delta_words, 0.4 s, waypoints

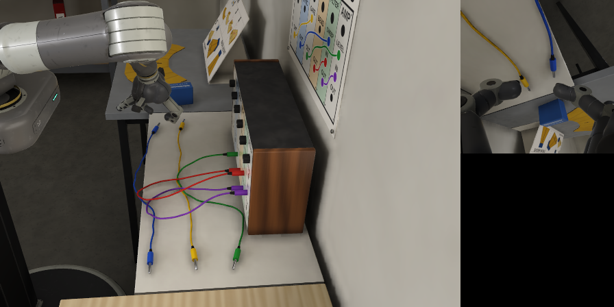R -201 742 1281, 8 92 37, -91 -9 41, 43, tips 0 -34 158, 30 125 157, 0 32 160, -30 116 165. Camera 835, 2 57 82, 100 -3 0

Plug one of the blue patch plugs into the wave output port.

R left 31 down 23 away 31 tipaway 1 ccw 12 tipleft 1t500500500i500499500m500500500r500505495
